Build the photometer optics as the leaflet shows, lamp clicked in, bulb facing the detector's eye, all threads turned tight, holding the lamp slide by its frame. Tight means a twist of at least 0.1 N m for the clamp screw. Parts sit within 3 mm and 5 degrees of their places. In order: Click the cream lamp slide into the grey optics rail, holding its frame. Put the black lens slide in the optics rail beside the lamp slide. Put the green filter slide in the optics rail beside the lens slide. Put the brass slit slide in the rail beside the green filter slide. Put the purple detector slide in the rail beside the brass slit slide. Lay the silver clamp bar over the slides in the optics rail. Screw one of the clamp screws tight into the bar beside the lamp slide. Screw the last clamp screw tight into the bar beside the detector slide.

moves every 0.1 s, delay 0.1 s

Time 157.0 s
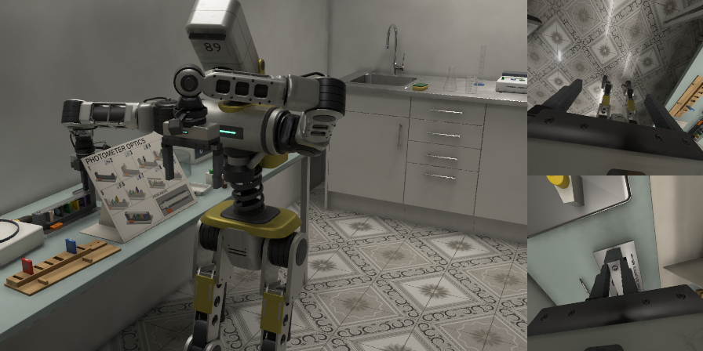C519 R349692768500600500585500447019e365608704 L469611557500600500411500546110e539569570

R499501499500549500500e500503497
R499502500500559500500
R499502500500560500500
R499502500500560500500
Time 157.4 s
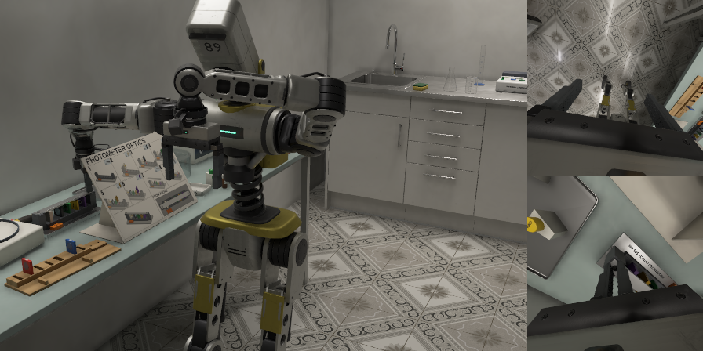C519 R349692767500600500534500406009e365608704 L469611557500600500411500546110e539569570

R499502500500560500500
R499502500500561500500
R499502500500561500500
R499502501500560500500e500505499
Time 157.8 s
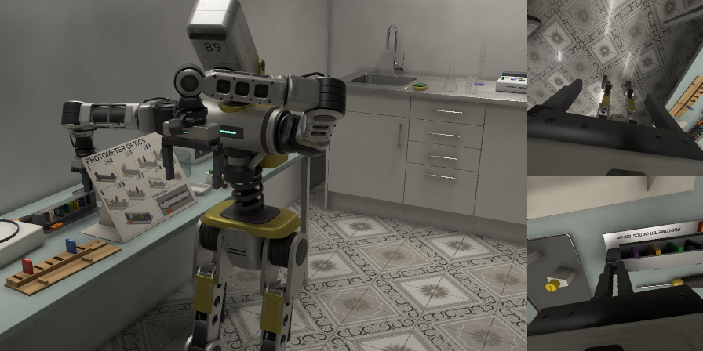C519 R349692767500600500450500413009e365609703 L469611557500600500411500546110e539569570

R499502501500560500500
R499502501500561500500
R500502501500561500500
R500502501500561500500
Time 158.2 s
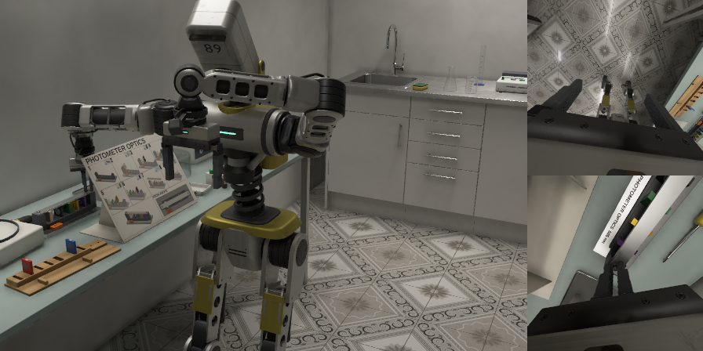C519 R349692767500600500402500482009e365610703 L469611557500600500411500546110e539569570

R500502501500560500500
R500502501500560500500
R500502501500561500500
R500502501500561500500
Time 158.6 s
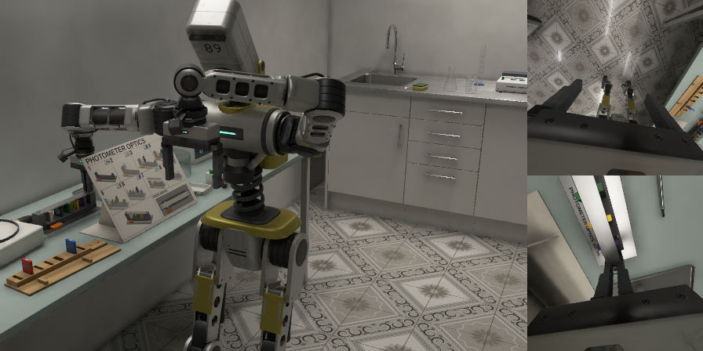C519 R349692767500600500422500563009e365610703 L469611557500600500411500546110e539569570

R501502501500561500500
R501502501500560500500
R501502501500560500500
R501502500500561500500e500505499
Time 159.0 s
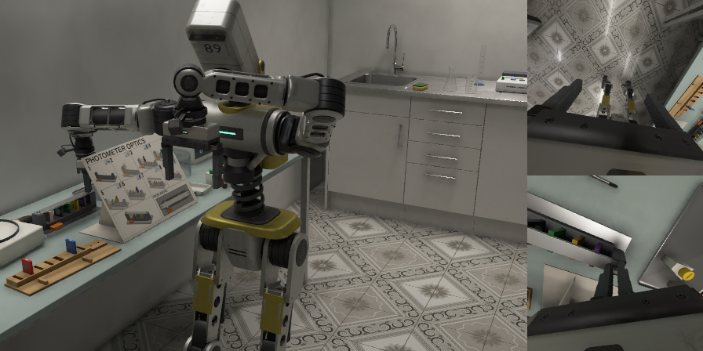C519 R349692767500600500498500600009e365610703 L469611557500600500411500546110e539569570

R501502500500561500500
R501502500500561500500
R501502500500557500500
R501502500500536500500
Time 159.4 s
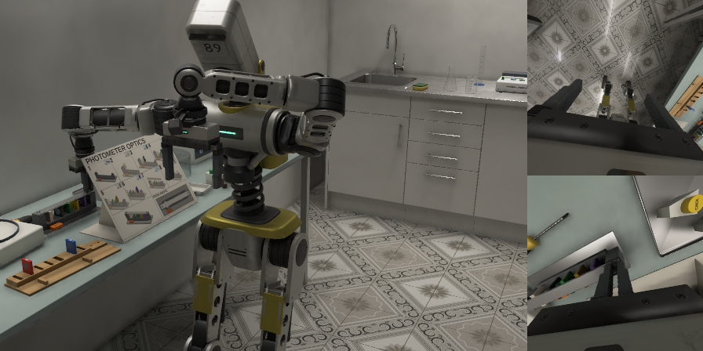C519 R349692768500600500575500566009e365611702 L469611557500600500411500546110e539569570

R500502500500515500500
hold
hold
R500500500500500500500
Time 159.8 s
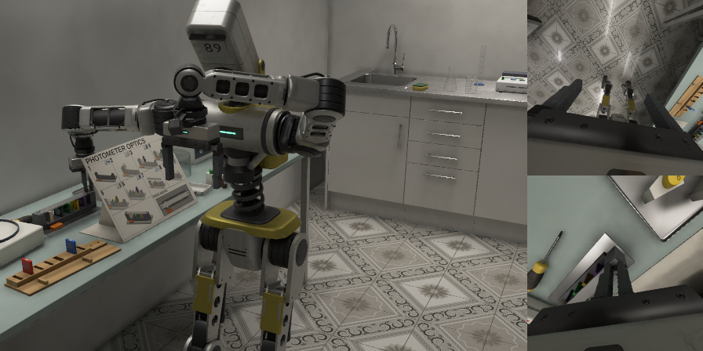C519 R349692767500600500588500548009e365611702 L469611557500600500411500546110e539569570

hold
hold
hold
R500501500500476500510
R500501500500451500500
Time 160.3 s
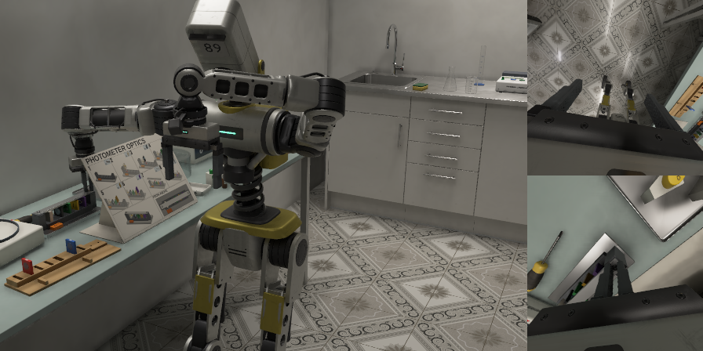C519 R349692767500600500588500548009e365611702 L469611557500600500411500546110e539569570

R501501501500440500500
R500501501500439500500
R500501501500439500500
R499501500500444500500
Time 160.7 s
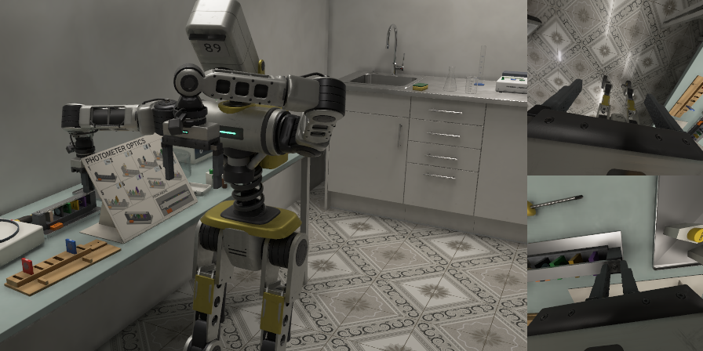C519 R349692768500600500528500596019e365610703 L469611557500600500411500546110e539569570

R499501500500464500500
R499501500500486501500
hold
R500501499500500500500
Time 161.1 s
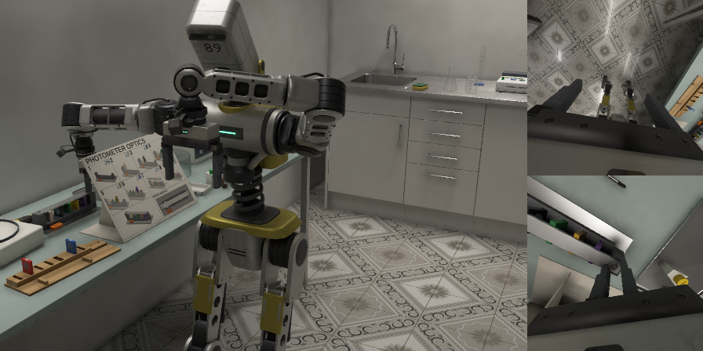C519 R349692768500600500475500597019e365610703 L469611557500600500411500546110e539569570

R500501499500504500481
R500501499500525500500
R500502500500548500500
R500502500500559500500e500504498
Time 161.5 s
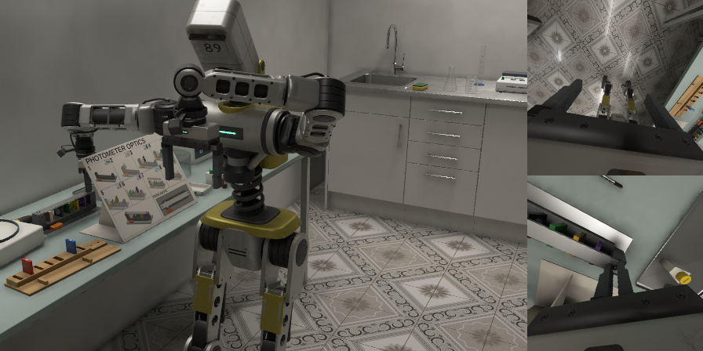C519 R349692767500600500488500599009e365610703 L469611557500600500411500546110e539569570

R500502500500561500500
R500502500500561500500
R499502500500558500500
R499502501500537500500
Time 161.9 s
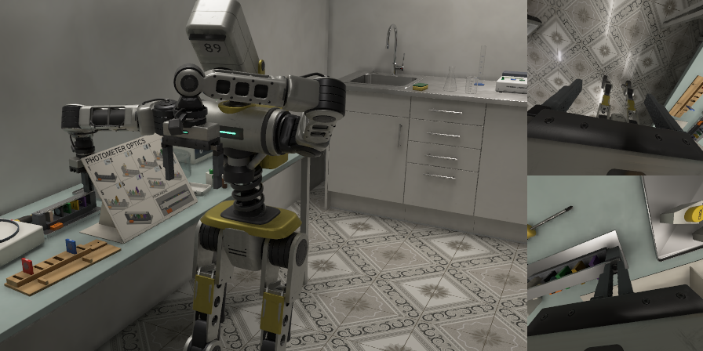C519 R349692767500600500567500574010e365611702 L469611557500600500411500546110e539569570

R499502501500515500500
hold
hold
R500501500500500500500
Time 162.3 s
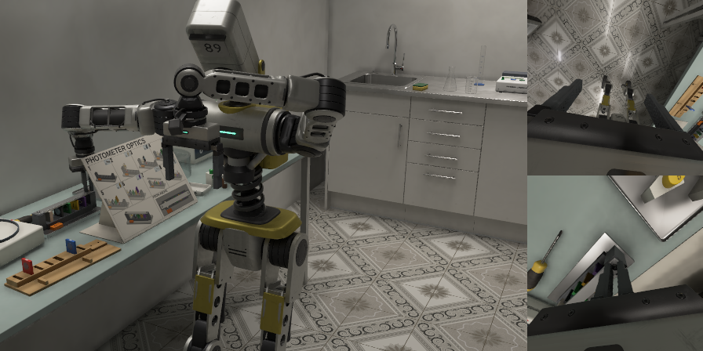C519 R349692767500600500588500548009e365611703 L469611557500600500411500546110e539569570

hold
hold
hold
R500500500
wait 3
R500500500500500500540
R500500500500500500540
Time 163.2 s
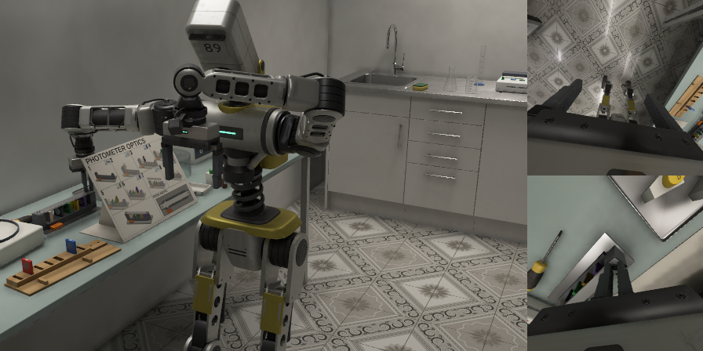C519 R349692767500600500588500548009e365611702 L469611557500600500411500546110e539569570

R500500500500500500523
hold
hold
R500496500
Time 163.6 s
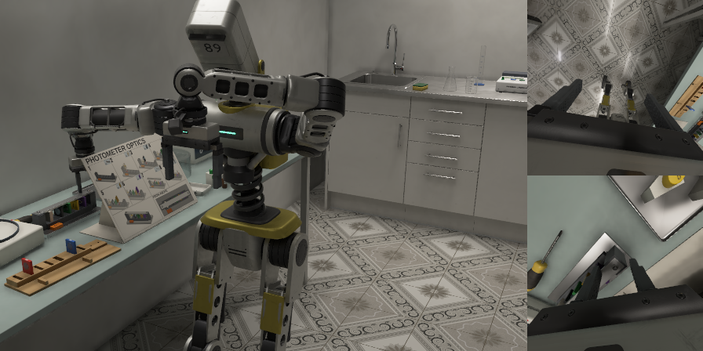C519 R349692767500600500588500548050e365611702 L469611557500600500411500546110e539569570

R500489500
R500480500
R500472501
R502465499
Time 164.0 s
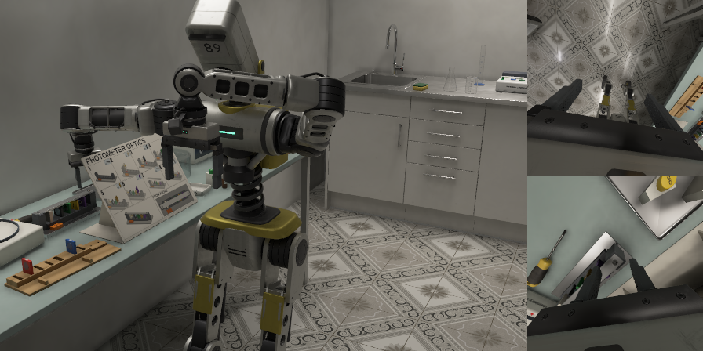C519 R349686767500600500588500548050e364610701 L469611557500600500411500546110e539569570

R506458497
R513457493
R521460490
R524466488
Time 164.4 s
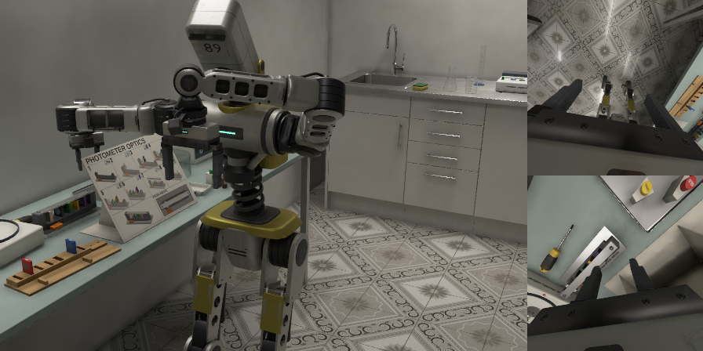C519 R353669765500600500588500548050e363608695 L469611557500600500411500546110e539569570

R524472488
R521478489
R518482491
R512488494
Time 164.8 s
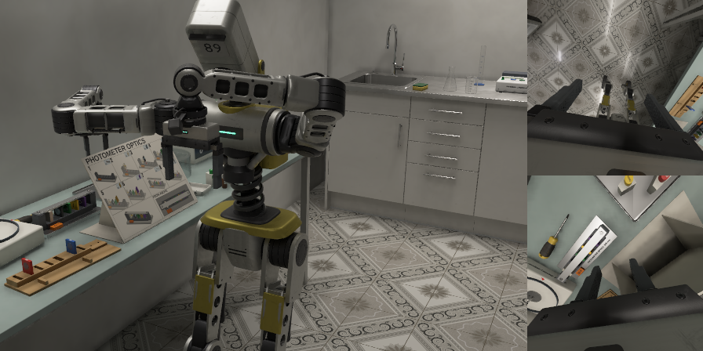C519 R362657760500600500588500548050e363607689 L469611557500600500411500546110e539569570

R505495497500500500500
hold
hold
hold
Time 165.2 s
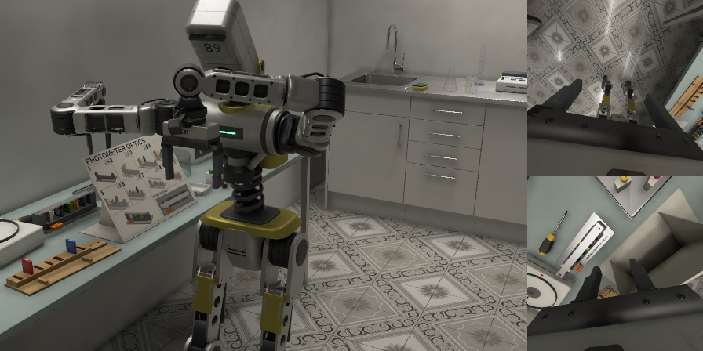C519 R364655759500600500588500548050e363607687 L469611557500600500411500546110e539569570

hold
hold
hold
hold
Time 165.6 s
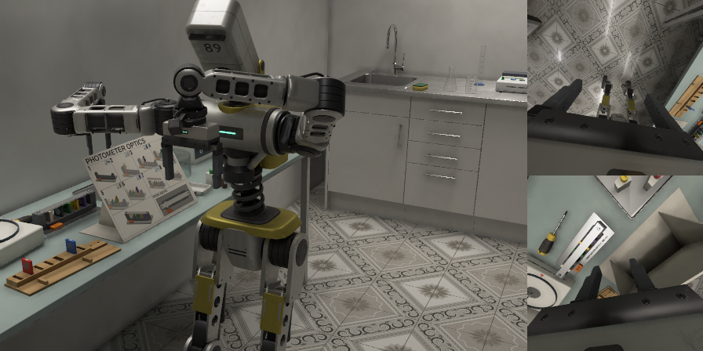C519 R364655759500600500588500548050e363607687 L469611557500600500411500546110e539569570

hold
hold
hold
hold
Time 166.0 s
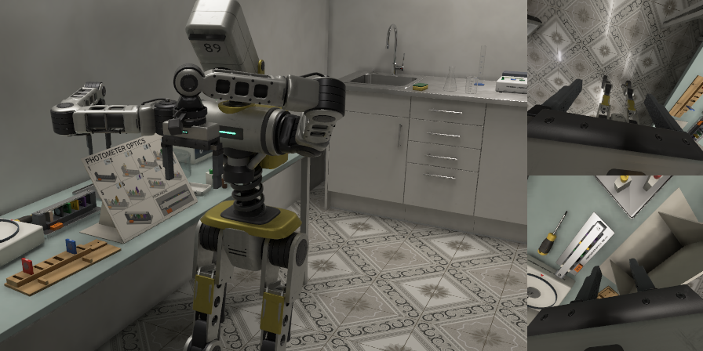C519 R364655759500600500588500548050e363607687 L469611557500600500411500546110e539569570

done
